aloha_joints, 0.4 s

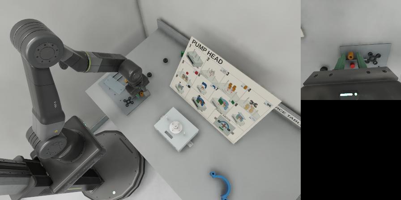R joints -2 42 99 0 38 92, 499 -49 30, 0 0 -100, -100 0 0, 34. Torso joints 487. Camera 347 -483 941, 16 37 -91, 72 -68 -15
[-0.039, 0.741, 1.736, -0.005, 0.665, 1.609, 0.31, 0.487]

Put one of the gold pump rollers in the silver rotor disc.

[-0.038, 0.742, 1.735, -0.005, 0.666, 1.609, 0.00, 0.487]
